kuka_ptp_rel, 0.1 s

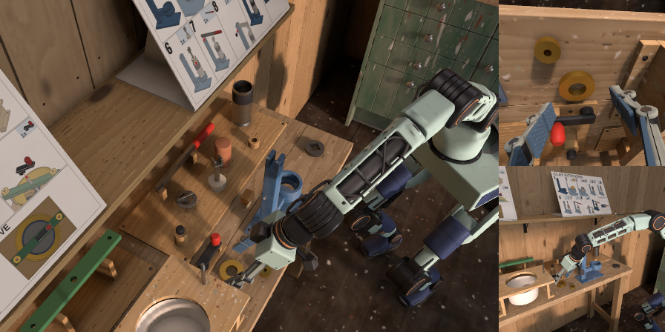R joints -17 49 -8 63 -24 50 65, 758 51 46, 40 -33 -86, 64 77 1, 80. Torso joints 190. Base. Camera 1025 488 999, -35 -54 -77, -87 49 5

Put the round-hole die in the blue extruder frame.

PTP_REL {A1 -0.02, A2 0.16, A3 -0.03, A4 -0.37, A5 0.05, A6 0.50, A7 0.09}
